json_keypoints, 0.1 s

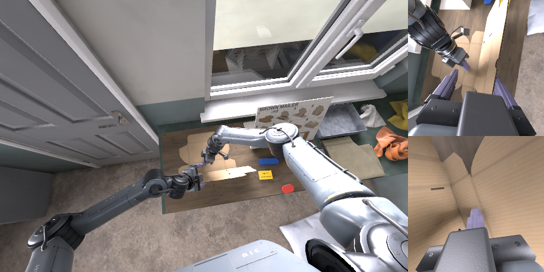R 390 -67 30, -23 42 -87, 88 -29 -38, 0. L 309 -30 207, 18 -47 -87, -96 12 -26, 81. Base. Head -17 69. Camera 214 -16 964, 35 -10 -93, -29 -96 0
{"right": {"points": [417.9, -118.3, 135.3, 381.0, -64.4, 34.2, 398.6, -70.3, 26.6]}, "left": {"points": [287.4, 26.1, 310.3, 260.4, -24.4, 193.5, 356.8, -36.0, 219.5]}, "base": [0.0, 0.0, 0.000], "head": [-0.289, 1.201]}

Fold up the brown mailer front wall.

{"right": {"points": [411.8, -117.9, 127.7, 374.1, -64.6, 26.5, 391.7, -70.5, 18.8]}, "left": {"points": [334.8, 38.3, 311.2, 305.1, -21.8, 199.8, 401.0, -33.5, 225.4]}}
